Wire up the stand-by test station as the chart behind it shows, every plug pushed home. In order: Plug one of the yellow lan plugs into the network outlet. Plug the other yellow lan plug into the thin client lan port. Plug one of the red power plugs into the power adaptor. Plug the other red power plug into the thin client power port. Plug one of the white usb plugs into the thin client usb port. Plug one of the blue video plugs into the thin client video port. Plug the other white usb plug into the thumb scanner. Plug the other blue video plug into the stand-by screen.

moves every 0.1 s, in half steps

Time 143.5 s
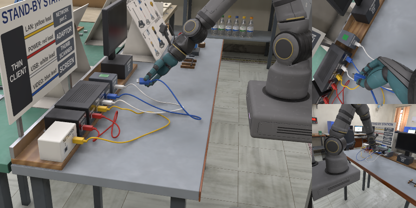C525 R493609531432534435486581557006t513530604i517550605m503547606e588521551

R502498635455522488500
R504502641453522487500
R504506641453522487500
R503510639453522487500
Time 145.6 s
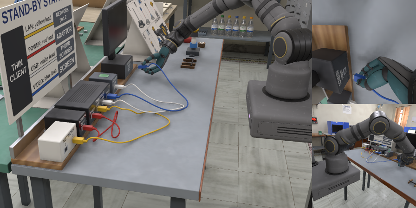C525 R490623599418509443510599501006t512530604i518549605m503547606e584550588

R490506502508502504500
R482514502518502508500
R475516503520502510500
R474514503520502510500
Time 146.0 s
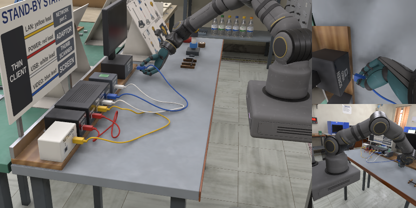C525 R488625599417510444507599508006t512530604i518549605m503547606e583551588

R474508505
R477504506
R484502504
hold
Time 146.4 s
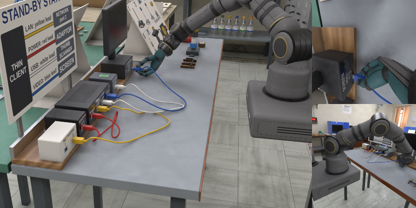C525 R485626600417511446504599513006t512530604i518549605m503547606e582552588

hold
R498500501
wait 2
R496500501500498500500
R494498502501496497500
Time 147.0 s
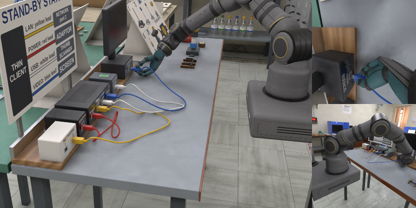C525 R484626600417511446504599513006t512530604i518549605m503547606e581552588

R491500503
R490498502
R490500502
R490500502
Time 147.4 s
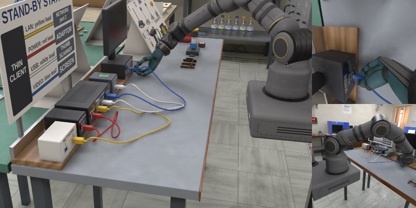C525 R483626601418512444505599514006t512530604i518549605m503547606e579553588

hold
Rt501513495
Rt502515495i499494498
Rt502516494i499493497m500493496
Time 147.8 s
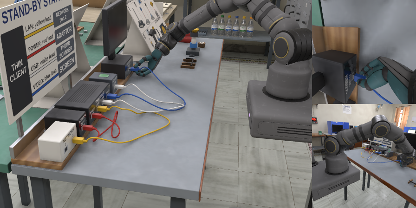C525 R482626601418512444505599514006t512530604i518549604m503548606e579554588

Rt502517494i500492497m500492496
Ri500492497
R496498501t503520492i500490496m501491496
R494498500t504525488i499486494m501490495
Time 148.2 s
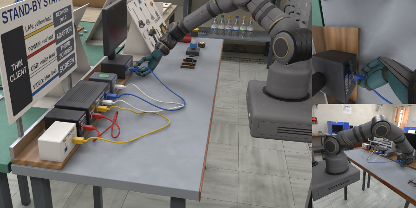C525 R482626601418512444505599514005t512530604i518549604m503548605e579554588

Rt504526488m501489495
R491498499
R489498500i499485494m502489495
R487498498
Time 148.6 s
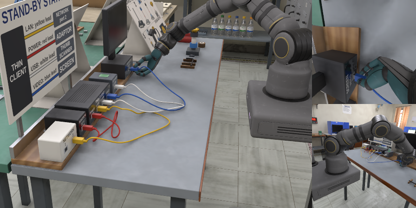C525 R482626601418512444505599514005t512531604i518549604m502547606e579554588

R483498500
R480498499
R478496499
R477496500
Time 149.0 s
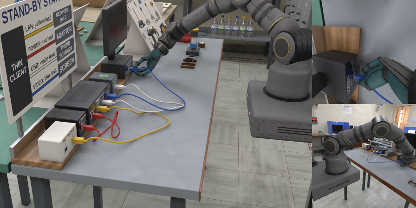C525 R481626601418513444506599514005t511531604i518549605m503548606e578554587

R477496500
hold
R483496500
hold
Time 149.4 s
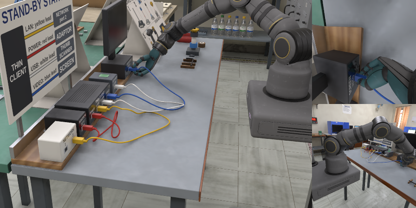C525 R480626601418513444506599514005t511531604i518549605m503548606e577555587

hold
hold
R493498498
R502498499
R506500498
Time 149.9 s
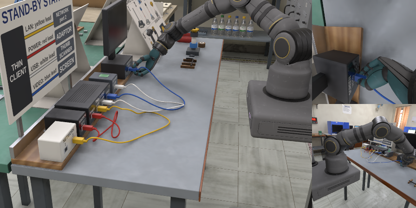C525 R480626601418512444506599514005t512531604i518549605m503548606e577555587

hold
R504498499
Rt503523490i499487494m501490495
Rt501518493i499490496m501491496
Rt501519492i498489496
Rt502522490i498487494m500490495
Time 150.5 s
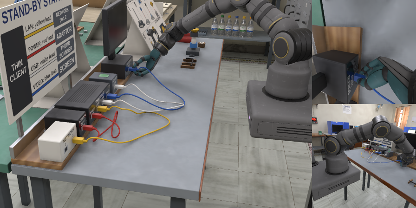C525 R481626601418512444505599514005t513531604i518550605m504549606e578554588

Rt502524488i499485493m500489494
Rt502520492i499488495m500491496
R501498502t500507498i499496499m500497499
R499498503t500499500i499501500m500501500
R498496501t500499500i500501500m500501500
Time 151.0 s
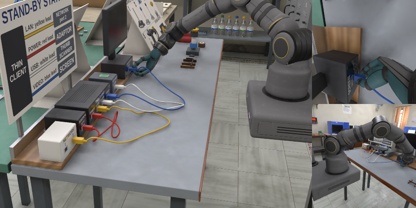C525 R481626601418512444505599514008t512530604i518551605m504550607e578554588

Rt500498500i500502500m501502500
R498494501t500498500i500502500m501502500
R501494502t500494500i500505500m500507499
R514490510t500493500i500508500m499509498
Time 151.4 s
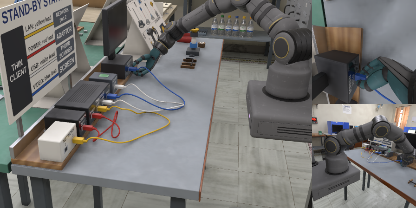C525 R481625601418512444505599514017t512526604i518555605m504555606e578554587

R532486518i500508500m499507498
R551470522i500503500m499502499
R561454523502500499500i500498500m500499500
R562448514513498500500
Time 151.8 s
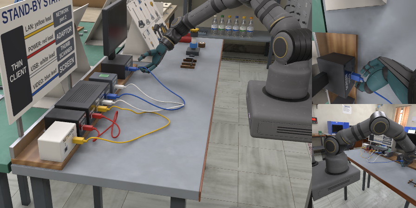C525 R488621605418513445505599514024t512522604i518559605m504559605e582550588

R557450505527496499500
R549456499540494498500
R543462495545492496500
R540464494550492497500
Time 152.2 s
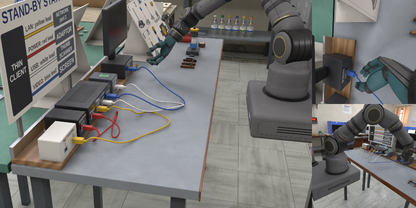C525 R496614605419524446505594534024t512522604i518558605m504558605e589539582

R542466491550492497500
R545462490550492497500
R550460491550492497500
R555454489550492497500
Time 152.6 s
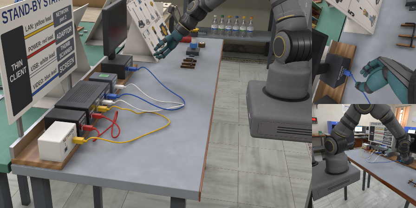C525 R503609604422539451505581558024t512522604i518558605m504558605e593529573

R562452488545492496500
R561454486539492497500
R556460490531494497500
R540474492
